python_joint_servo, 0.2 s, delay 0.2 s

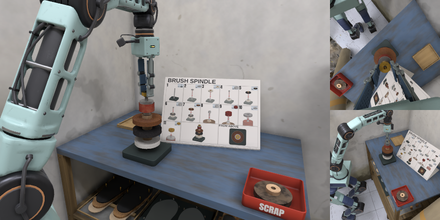R joints -1 21 37 73 -13 90 -140, 476 217 261, 1 -1 -100, 8 100 -1, 36. Torso joints 238. Base. Camera 22 -424 443, 61 72 -31, 76 -65 0
arm.servo_j([-0.010, 0.367, 0.640, 1.278, -0.226, 1.563, -2.448])
arm.gripper.move(0.036)
torso.move(0.238)
base.move(0.000, 0.000, 0.000)

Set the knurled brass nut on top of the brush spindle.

arm.servo_j([-0.004, 0.364, 0.639, 1.312, -0.225, 1.531, -2.446])
arm.gripper.move(0.030)
